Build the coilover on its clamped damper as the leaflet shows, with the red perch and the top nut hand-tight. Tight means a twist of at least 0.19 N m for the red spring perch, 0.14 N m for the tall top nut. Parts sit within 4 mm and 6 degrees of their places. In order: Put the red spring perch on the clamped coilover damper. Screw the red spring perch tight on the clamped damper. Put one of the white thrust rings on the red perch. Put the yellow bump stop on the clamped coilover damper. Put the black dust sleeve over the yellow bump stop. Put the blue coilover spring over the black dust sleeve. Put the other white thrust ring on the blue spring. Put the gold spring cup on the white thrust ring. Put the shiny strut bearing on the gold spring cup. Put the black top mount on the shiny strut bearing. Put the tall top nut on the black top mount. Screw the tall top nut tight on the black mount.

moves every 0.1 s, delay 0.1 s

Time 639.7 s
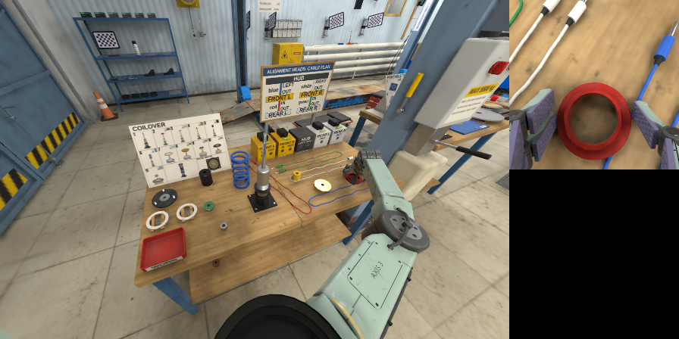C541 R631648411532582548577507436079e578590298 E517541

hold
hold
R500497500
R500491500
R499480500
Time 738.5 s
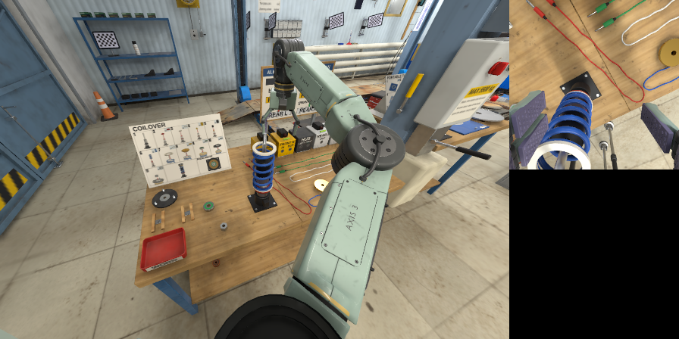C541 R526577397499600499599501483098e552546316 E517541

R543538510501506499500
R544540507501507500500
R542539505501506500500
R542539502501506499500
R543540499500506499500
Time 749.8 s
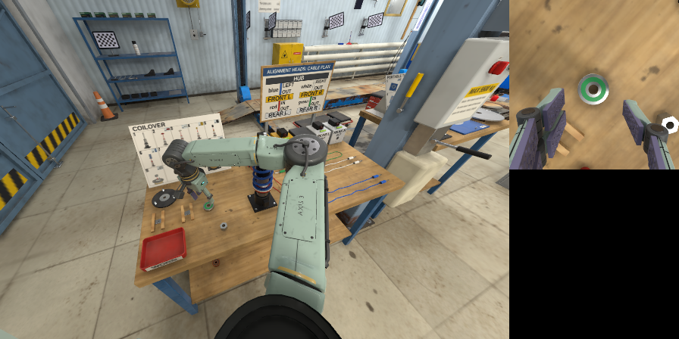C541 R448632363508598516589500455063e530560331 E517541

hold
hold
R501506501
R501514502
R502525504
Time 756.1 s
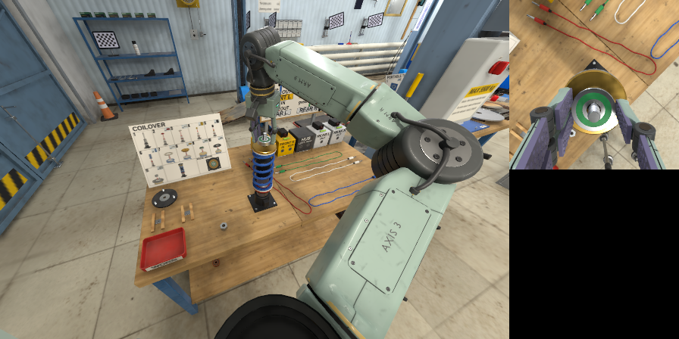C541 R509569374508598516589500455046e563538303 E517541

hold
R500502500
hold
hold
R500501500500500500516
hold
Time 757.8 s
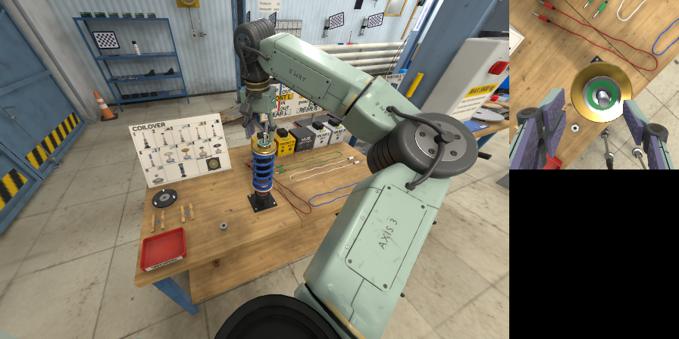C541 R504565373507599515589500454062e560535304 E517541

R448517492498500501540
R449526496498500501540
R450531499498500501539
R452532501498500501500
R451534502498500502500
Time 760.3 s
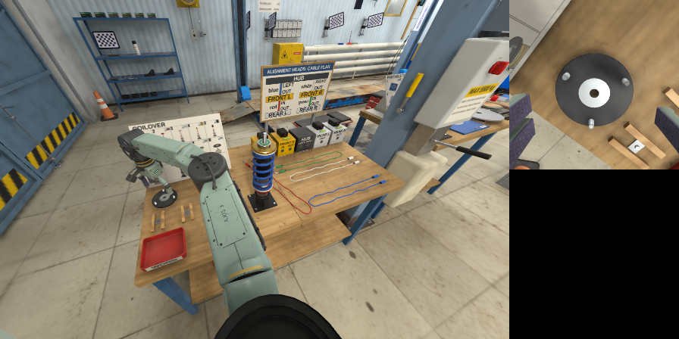C541 R396636379500600500589500454120e473572331 E517541

hold
R500507501
R500516500
R500527500
R501532500
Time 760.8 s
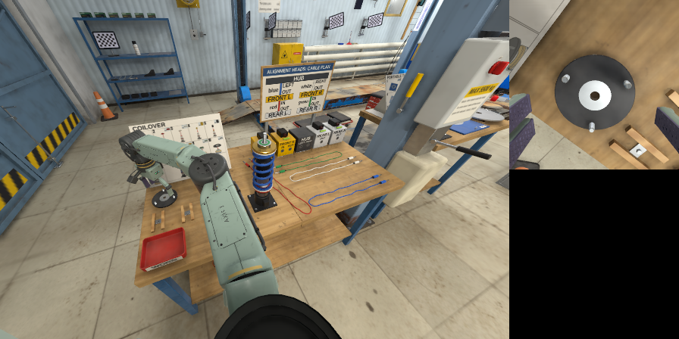C541 R396639379500600500589500454120e473573331 E517541

R500529500
R500521500
R500510500
hold
R500501500
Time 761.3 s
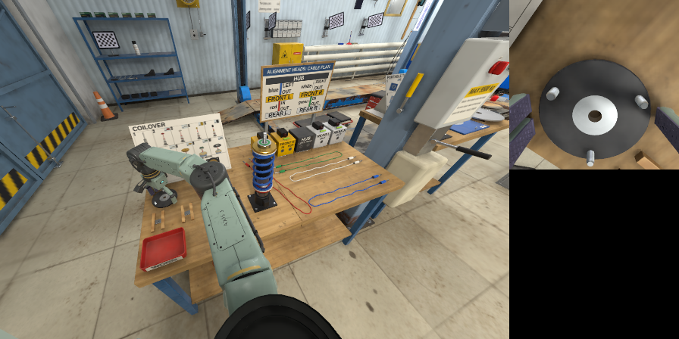C541 R396651379500600500589500454120e472579331 E517541

hold
R500500500500500500476
hold
hold
hold
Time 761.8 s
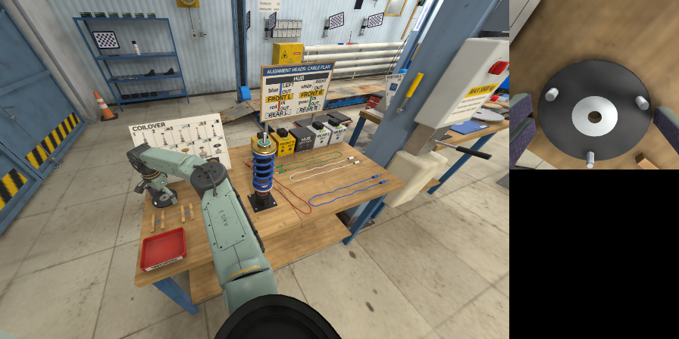C541 R396651379500600500589500454115e472579331 E517541

hold
hold
hold
hold
R500497500
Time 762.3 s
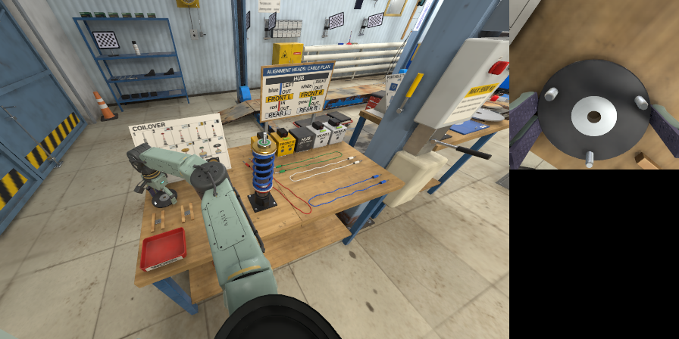C541 R397651379500600500589500454109e472579331 E517541

R500492500
R501481500
R504470500
R511459501
R519454500
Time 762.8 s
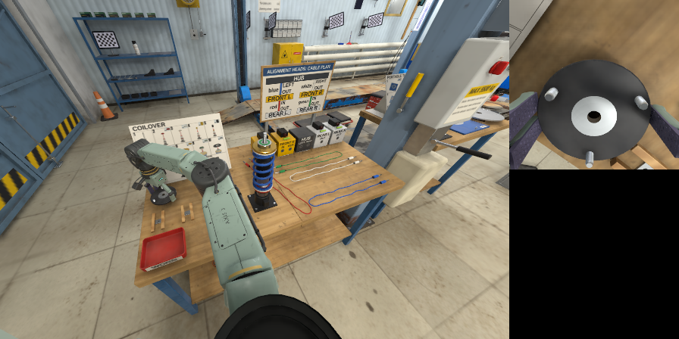C541 R397645379500600501589500454109e474576331 E517541

R527451501499501500500
R532453500
R534454501499502500500
R535453501
R535455500
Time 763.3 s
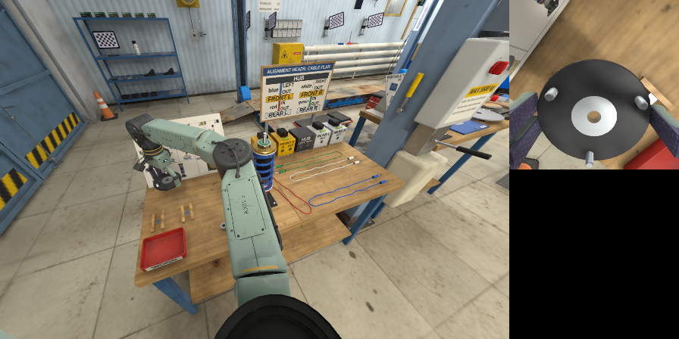C541 R411621379499600501588501453109e490562334 E517541

R536455500499501499500
R537456500
R538456500500501500500
R540459500500501500500
R541460501499502500500
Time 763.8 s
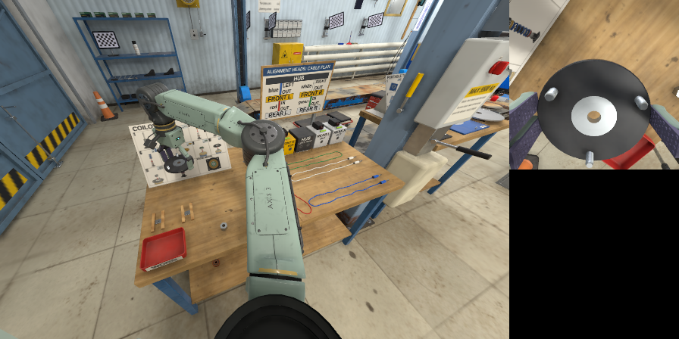C541 R430598379499600501587501451109e507550333 E517541

R542462500
R544462500499501499500
R546464499500501499500
R546465500
R547466500500502500500
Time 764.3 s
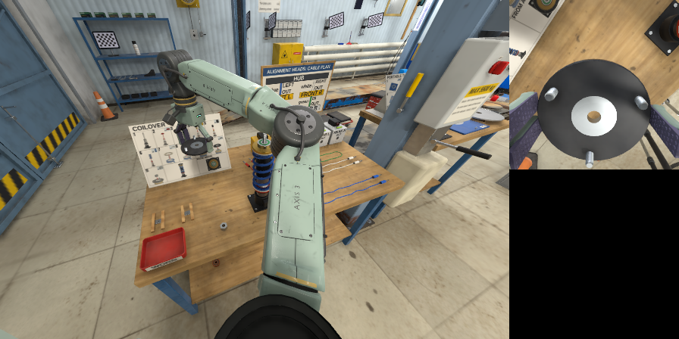C541 R452578379500600500586500450109e522541327 E517541

R547467500
R547468499
R548469499500501499500
R550472498500502499500
R553478497499502500500
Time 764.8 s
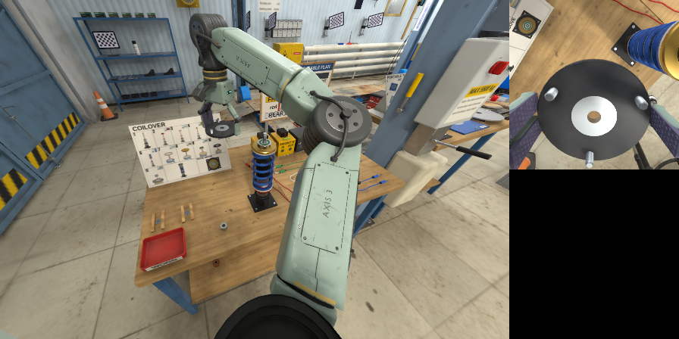C541 R477562378500600501585501448109e536534319 E517541

R554486495
R553494493
R546501493500501499500
R536507495
R521511497
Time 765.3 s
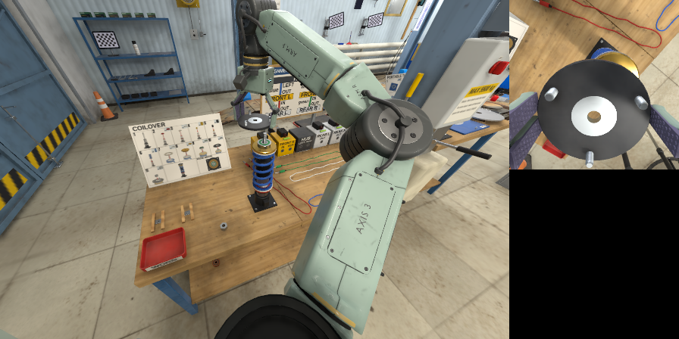C541 R503556375499600500584501446109e552533310 E517541

R509513499
R503510499
hold
R500500500
hold
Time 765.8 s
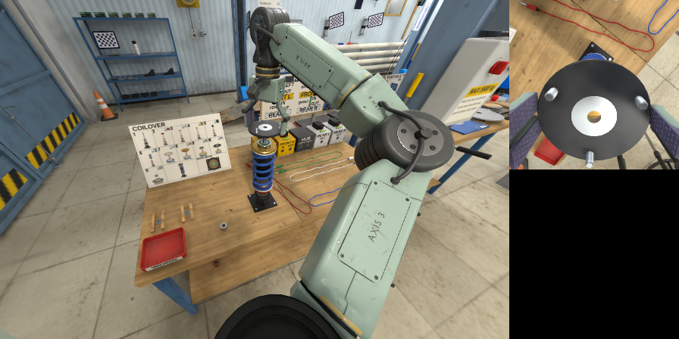C541 R509561374500600500584500446109e557536307 E517541

hold
R500504500
R499509500
R499513500
R500514500
R500514500
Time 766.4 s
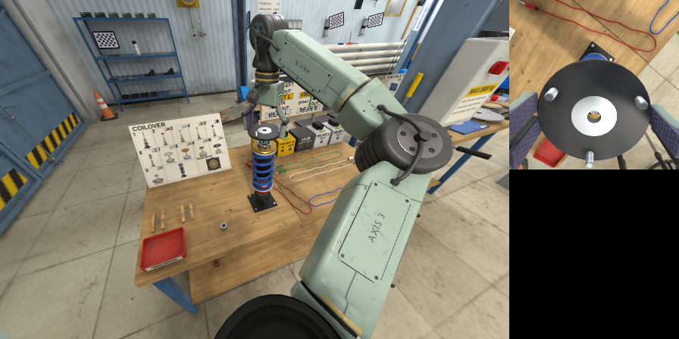C541 R509564375500600500584500446109e558538307 E517541

R500515500
R500513500
R500511499
R500506499
hold
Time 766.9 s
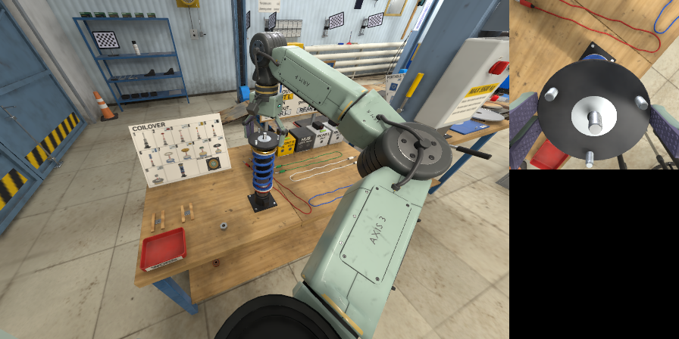C541 R509572375500600500584500446109e561541307 E517541

R500500500
hold
R500501500500500500511
hold
hold
hold
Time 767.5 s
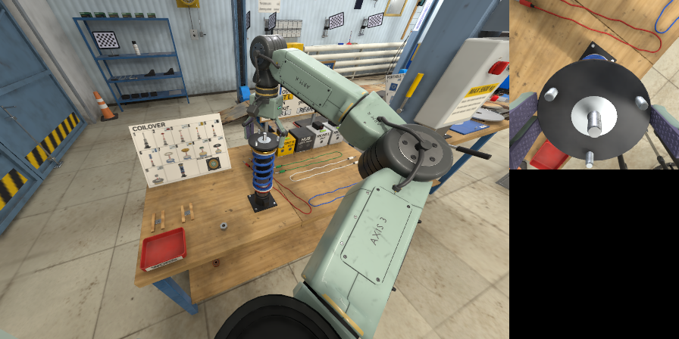C541 R509572375500600500584500446112e561542307 E517541

hold
hold
R500499500
R500494500
R500489500
R497483497
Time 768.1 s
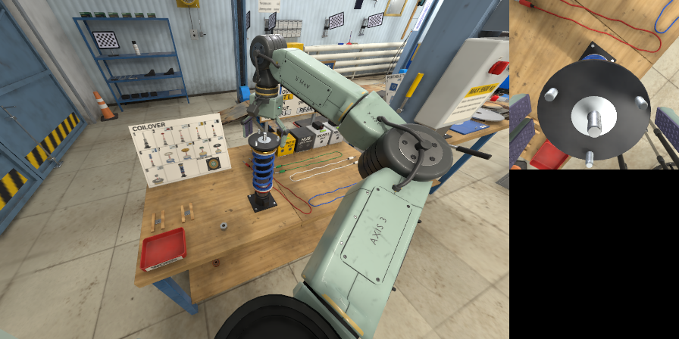C541 R509572375500600500584500446120e561541307 E517541

R494481493500501500500
R488491485
R483505478500501500500
R477517470500501500500e509500492
R472525466500502500460
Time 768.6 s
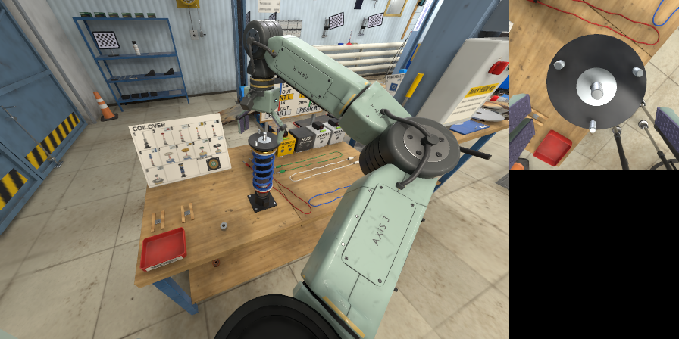C541 R504567369500600500583500445120e560538306 E517541

R470531466499502500460
R469536469499502501460
R471540474499502501460
R473544478499501501460
R474547482499501500460
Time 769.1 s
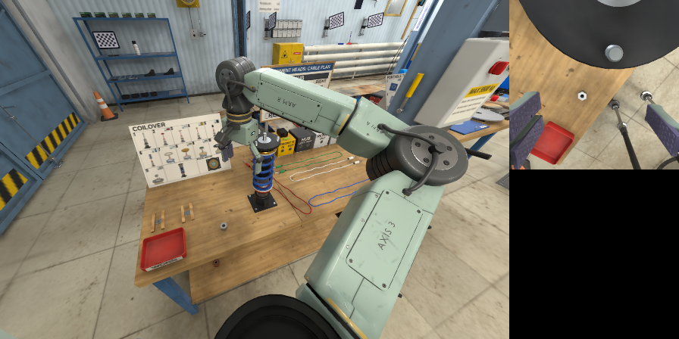C541 R489583353500600500581500442102e563542305 E517541

R476548485500502500460
R479551487500502501460
R481551489500502501467
R482553490
R483551491500501501500
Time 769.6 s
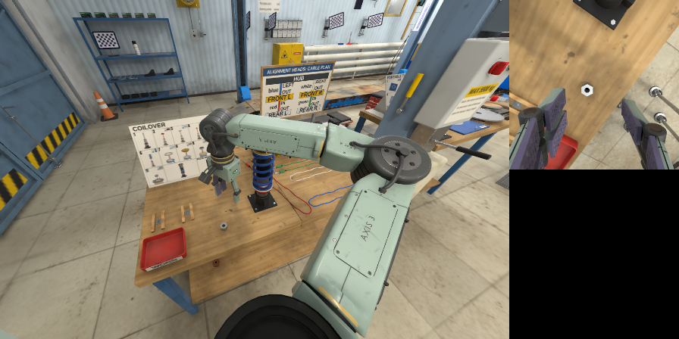C541 R477609345500600500579500439056e561550312 E517541

R486546492500501501500
R488539493
R491527495500501500500
R494516497
R498507499
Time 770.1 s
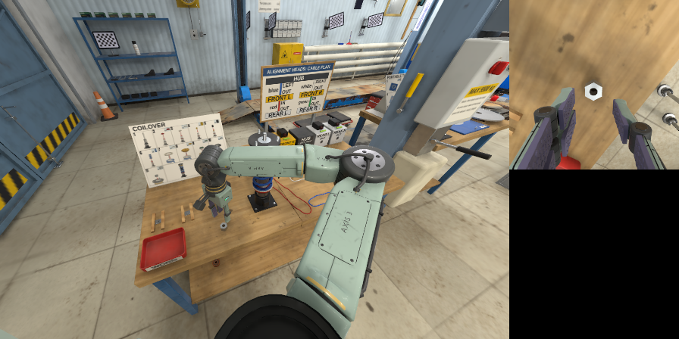C541 R470631341500600499578500438041e557559318 E517541

hold
hold
hold
R500506500
R500515499
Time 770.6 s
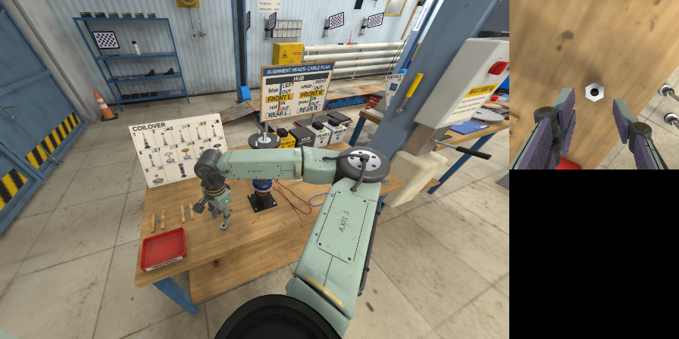C541 R470633341500600500578500438041e556560319 E517541

R499525499
R500531499
R500528500501500500500
R500520500
R500510500
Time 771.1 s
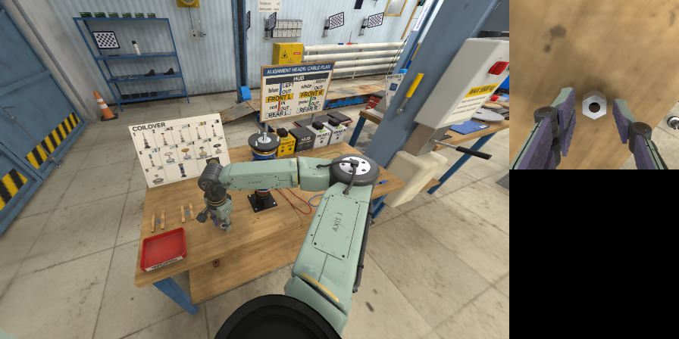C541 R470646341500600500578500438041e555566320 E517541

hold
hold
R500499500500500500473
hold
hold
hold
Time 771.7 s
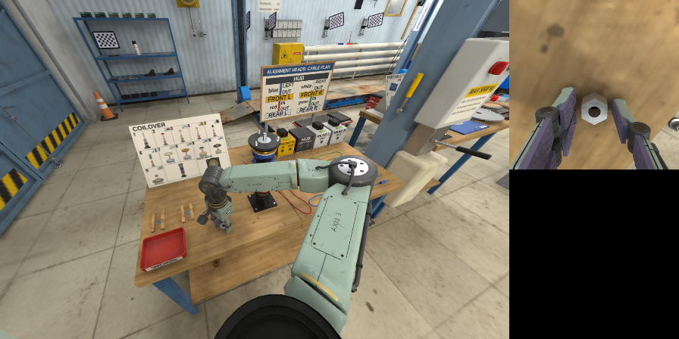C541 R470648341500600500578500438037e555567320 E517541

hold
hold
hold
hold
R500499500
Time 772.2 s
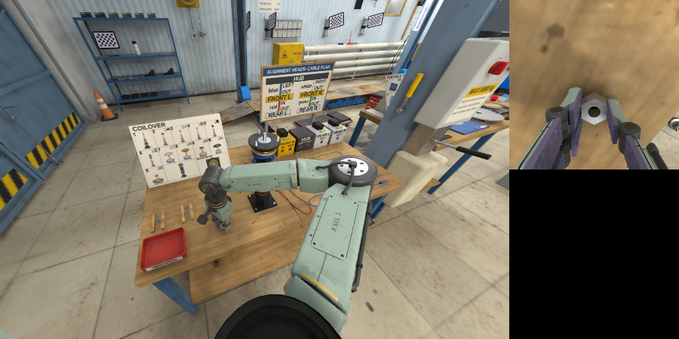C541 R470648341500600500578500438025e555567320 E517541

R500495500
R500488500
R501477501
R502466502
R504457503500499500500
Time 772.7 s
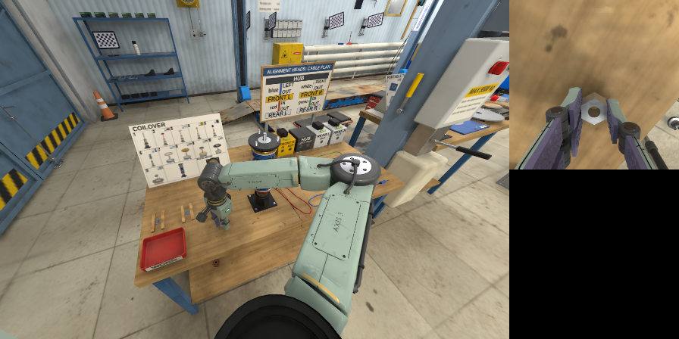C541 R470643341500600500578500438025e556564320 E517541

R505451505500497500500
R507446506499496500500
R508445507499496500500
R509446508500496500500
R509446508500496499500
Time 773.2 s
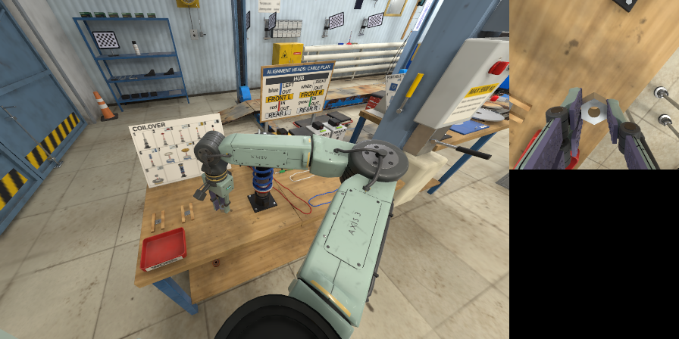C541 R473617344499600500581501442025e559553315 E517541

R511445509500497499500
R512446511499496500500
R515449514499496500500
R518451516500496500500
R520453517500496499500
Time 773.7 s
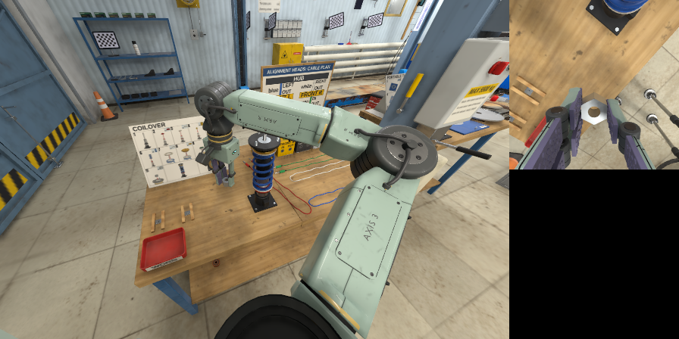C541 R479589349499600500585501447025e559543310 E517541

R523453519500496499500
R524456521500497499500
R526457523500497500500
R527458524500496500500
R528462524501496499500
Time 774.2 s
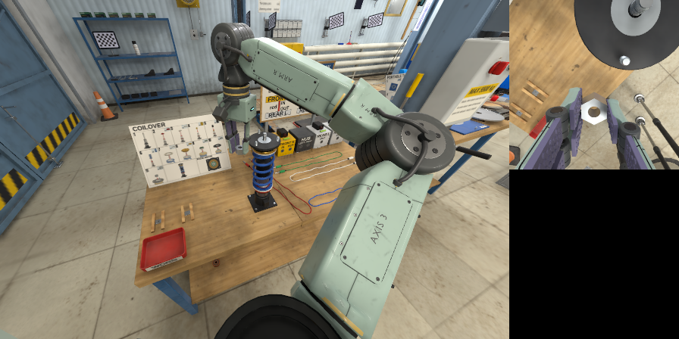C541 R491565359499600500588501453025e558536307 E517541

R530472526501496499500
R532483528501497499500
R528499524500498499500
R521509518500498499500
R511514511
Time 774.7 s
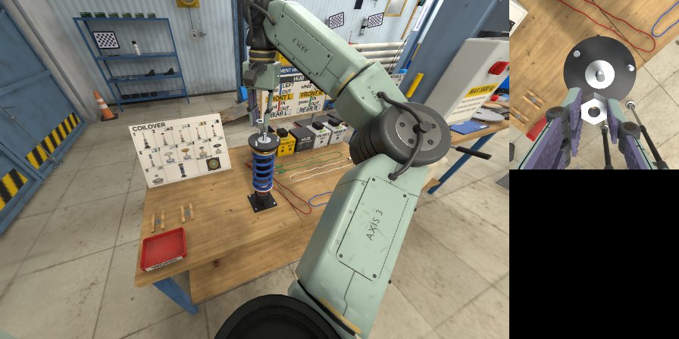C541 R506552371499600499591501459025e554534308 E517541

R504513505
R501508501
hold
hold
hold
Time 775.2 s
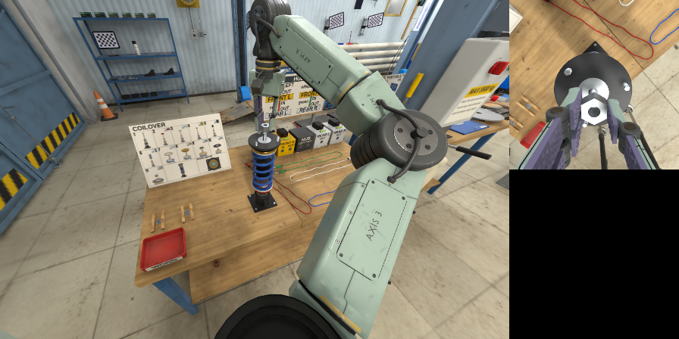C541 R509557374500600500592500460025e556536308 E517541

R499504501
R499508501e503501498
R500512501
R500512500
R500512500
R500510500
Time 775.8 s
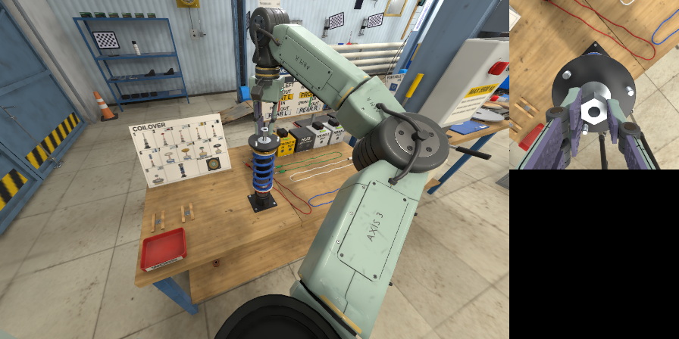C541 R509562374500600500592500460025e557538308 E517541

R500506500
hold
hold
R500501500500524500500
R500501500500548500500
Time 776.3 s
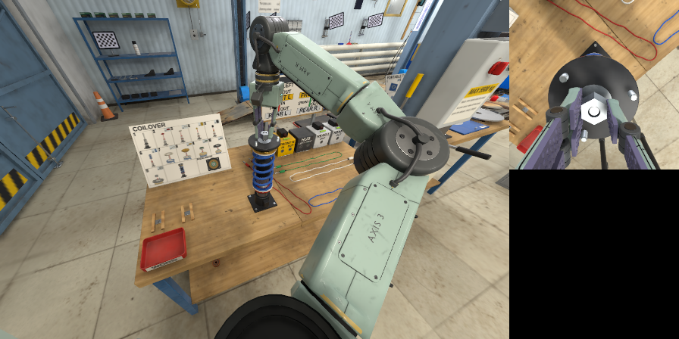C541 R509564374500600500592500460025e558539308 E517541

R500501500500560500500
R500501500500561500500
R500501500500560500500
R500501500500561500500e499492495
R500501500500561500500
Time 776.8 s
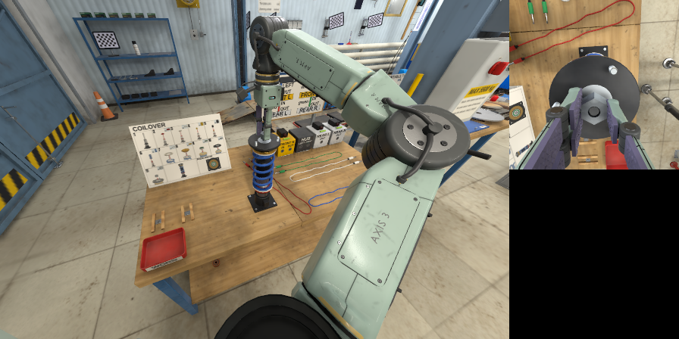C541 R509564375500600500518500402025e558533304 E517541

R500501500500561500500e500501500
R500501500500560500500
R500501500500561500500e501503501
R500501500500560500500e502502500
R500501500500560500500e502505502
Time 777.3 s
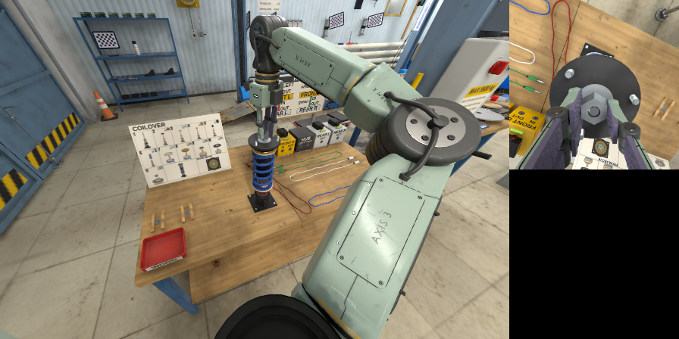C541 R509564375500600500421500439025e557531303 E517541

R500501500500561500500e500500500
R500501500500560500500e501502501
R500501500500561500500e501499499
R500501500500561500500e501502501
R500501500500560500500e500500499
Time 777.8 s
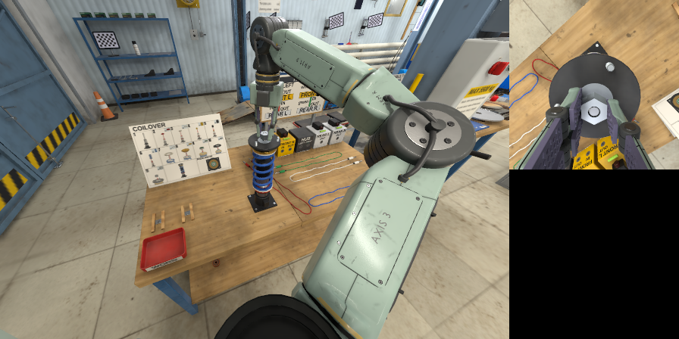C541 R509565375500600500409500542025e557532304 E517541

R500501500500561500500e501502500
R499501500500562500500e500499499
R499501500500561500500e501502501
R499501500500561500500
R500501500500557500512
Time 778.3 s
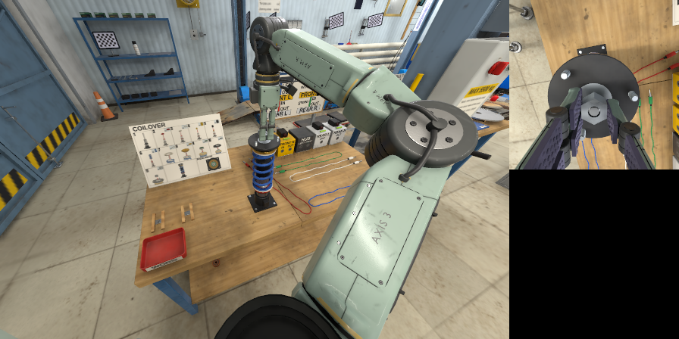C541 R509565375500600500494500600025e557532304 E517541

R500501500500538500500
hold
hold
R500499500501496500500
R500500500500476500500e503510505
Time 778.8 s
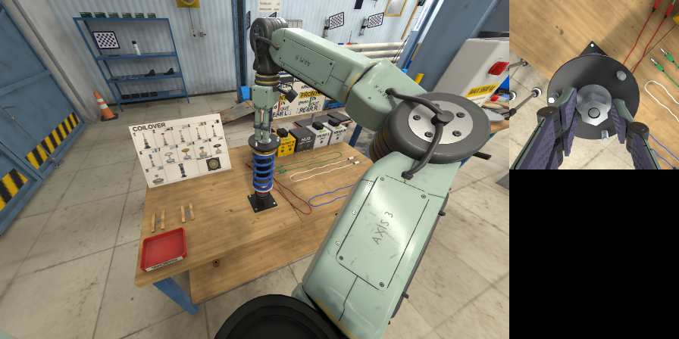C541 R509565375500600500546500589037e556528302 E517541

R500500500500454500500
R500501501500441500500
R500500500500439500500
R499500500500440500500
R499500500500439500500
